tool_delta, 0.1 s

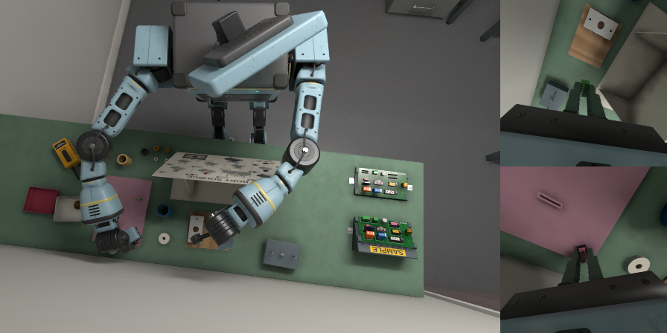R -457 1276 1, 0 100 0, 85 0 53, 14. L -76 1067 31, 0 100 0, -11 0 99, 13. Base. Camera 1302, 0 97 23, 100 0 0

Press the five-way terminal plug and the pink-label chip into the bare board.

R500500494500500500486 L500500500500500500487 B500500500
